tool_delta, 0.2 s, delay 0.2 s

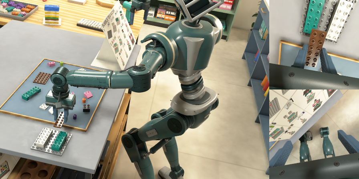R 119 730 1771, 0 100 0, 67 0 74, 110. L -191 903 1044, 1 100 0, -99 1 13, 31. Base. Camera 979, 7 57 82, 99 -13 0

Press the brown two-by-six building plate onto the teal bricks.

R500500500 L572482522500501505488
